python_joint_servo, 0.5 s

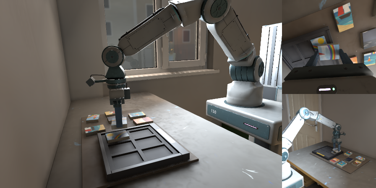R joints -22 48 -35 81 29 60 -7, 658 6 75, -1 -1 -100, -21 -98 1, 67. Torso joints 506. Base. Camera 757 583 291, -30 -93 -21, -95 32 -5
arm.servo_j([-0.388, 0.845, -0.616, 1.415, 0.507, 1.048, -0.118])
arm.gripper.move(0.067)
torso.move(0.506)
base.move(0.000, 0.000, 0.000)

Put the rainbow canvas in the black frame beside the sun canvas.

arm.servo_j([-0.367, 0.831, -0.517, 1.393, 0.428, 1.034, -0.407])
arm.gripper.move(0.064)
